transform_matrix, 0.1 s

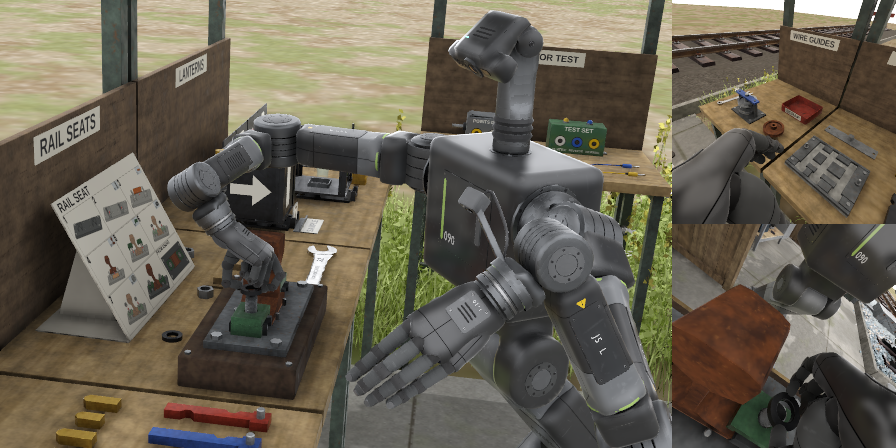R 372 -220 146, -1 0 -100, -86 51 1, 21, tips 17 22 107, 17 71 108, 7 45 63, -10 43 56, -22 41 51. L 418 403 320, 32 -56 -77, -87 -50 0, 96, tips 15 12 123, 21 -106 124, 4 -106 125, -13 -107 122, -28 -104 102. Base. Camera 876 1247 794, -39 -87 -31, -92 39 6
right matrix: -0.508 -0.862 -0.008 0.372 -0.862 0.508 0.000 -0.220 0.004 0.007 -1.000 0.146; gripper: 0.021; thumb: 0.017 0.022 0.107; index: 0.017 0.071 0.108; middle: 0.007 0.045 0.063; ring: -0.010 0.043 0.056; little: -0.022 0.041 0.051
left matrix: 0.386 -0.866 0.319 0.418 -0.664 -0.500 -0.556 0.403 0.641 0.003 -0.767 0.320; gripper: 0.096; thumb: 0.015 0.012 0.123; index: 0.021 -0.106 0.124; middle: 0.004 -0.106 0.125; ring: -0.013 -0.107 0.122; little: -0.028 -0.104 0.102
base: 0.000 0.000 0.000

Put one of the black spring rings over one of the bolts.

right matrix: -0.507 -0.862 -0.009 0.372 -0.862 0.507 -0.010 -0.219 0.013 0.002 -1.000 0.142; gripper: 0.006; thumb: 0.017 0.029 0.104; index: 0.018 0.063 0.104; little: -0.021 0.041 0.051
left matrix: 0.385 -0.866 0.319 0.418 -0.664 -0.500 -0.555 0.403 0.640 0.002 -0.768 0.320
